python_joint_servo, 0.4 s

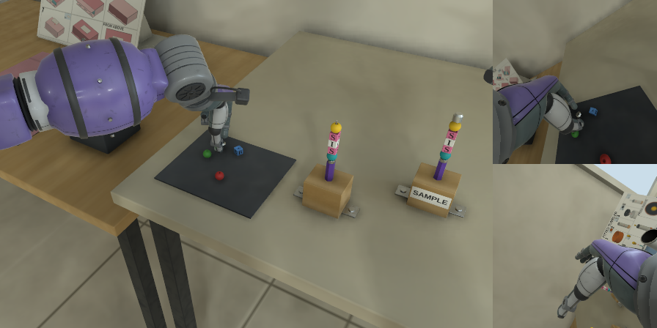R joints 50 39 33 137 47 -73 109, 488 -339 334, 78 61 12, 62 -78 -10, 96, tips 15 -12 123, 21 106 124, 4 106 125, -13 107 122. L joints 117 12 -89 59 54 -67 60, 715 43 26, 2 0 -100, -99 -12 -2, 14, tips 15 -27 124, 15 -67 125, 6 -44 74, -10 -40 66. Torso joints 381. Camera 130 -214 500, 72 26 -64, 32 -95 -3
right.servo_j([0.874, 0.687, 0.583, 2.391, 0.824, -1.270, 1.896])
right.gripper.move(0.096)
right.move_thumb(0.015, -0.012, 0.123)
right.move_index(0.021, 0.106, 0.124)
right.move_middle(0.004, 0.106, 0.125)
right.move_ring(-0.013, 0.107, 0.122)
left.servo_j([2.036, 0.218, -1.545, 1.022, 0.950, -1.177, 1.049])
left.gripper.move(0.014)
left.move_thumb(0.015, -0.027, 0.124)
left.move_index(0.015, -0.067, 0.125)
left.move_middle(0.006, -0.044, 0.074)
left.move_ring(-0.010, -0.040, 0.066)
torso.move(0.381)

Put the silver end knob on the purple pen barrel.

left.servo_j([2.022, 0.212, -1.547, 1.009, 0.940, -1.162, 1.050])
left.gripper.move(0.013)
left.move_thumb(0.015, -0.028, 0.124)
left.move_index(0.015, -0.066, 0.125)
left.move_middle(0.006, -0.044, 0.073)
left.move_ring(-0.010, -0.040, 0.065)
